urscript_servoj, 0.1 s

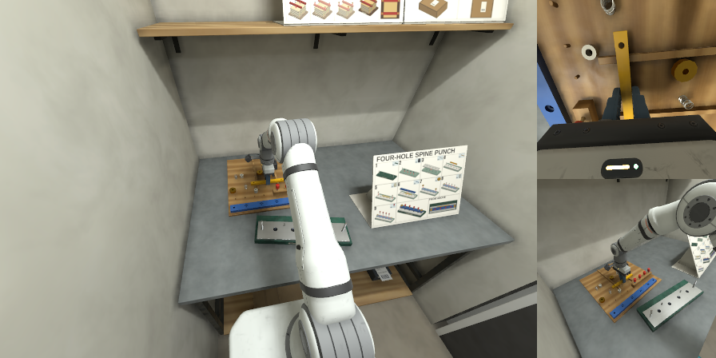R joints -2 50 77 0 53 92, 710 17 34, 0 0 -100, 100 0 0, 15. Torso joints 434. Base. Camera 6 136 692, 73 -13 -67, -17 -98 0
servoj([-0.0276, 0.8801, 1.3366, -0.0044, 0.9270, 1.5990])
rq_move(220)
set_torso([0.434])
set_base([0.000, 0.000, 0.0000])

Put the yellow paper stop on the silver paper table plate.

servoj([-0.0276, 0.8709, 1.3354, -0.0043, 0.9372, 1.5989])
rq_move(237)
